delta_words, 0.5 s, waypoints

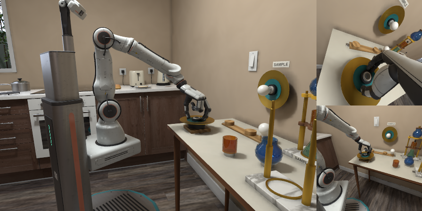R 214 284 1102, -1 100 -1, 93 0 -36, 65, tips 21 22 176, 33 109 178, 9 109 178, -14 57 93, -30 56 84. Base. Camera 366, -1 19 98, 100 3 0

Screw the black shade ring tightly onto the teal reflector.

R right 0 tipaway 1 ccw 23 open 3t499497500i500500500m500500500r500500500l500500500 B500500500
